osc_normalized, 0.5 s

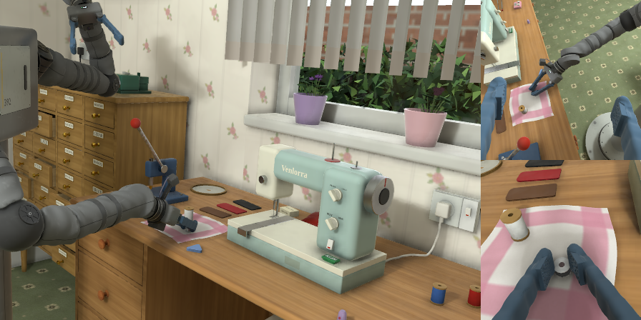R 539 117 27, 49 73 -47, 83 -56 0, 17. L 236 256 514, 44 -65 -61, -89 -37 -25, 124. Camera 635 -1265 527, 3 98 -21, 100 -1 7

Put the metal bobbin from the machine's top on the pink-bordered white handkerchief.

[-0.001, 0.000, -0.005, 0.000, 0.000, 0.000, 0.80, 0.000, 0.000, 0.000, 0.000, 0.000, 0.000, -1.00]
